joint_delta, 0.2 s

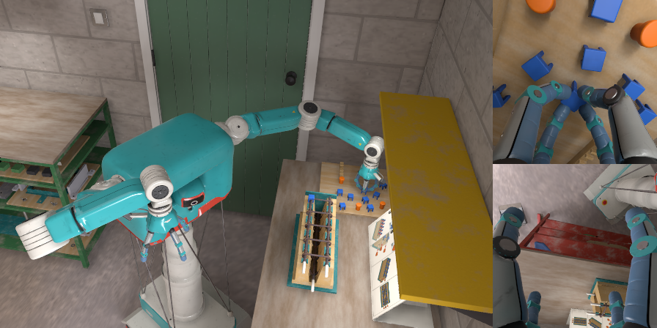R joints 114 83 -69 119 -52 103 157, 322 -266 369, 0 1 -100, 0 100 1, 126, tips 0 -73 123, 72 0 123, 0 72 123, -72 0 123. L joints 53 83 -65 60 -81 76 -83, 444 654 52, 0 1 -100, 33 -94 -1, 16, tips 0 13 123, 15 0 123, 0 -17 123, -15 0 122. Torso joints 392. Base. Camera 1027 -716 1287, -53 58 -62, 73 69 1

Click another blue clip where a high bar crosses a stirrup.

R500501500500500500500500r500500500 L516538510562499523502485t500485492i481500489m500521488r518500490 B500500500
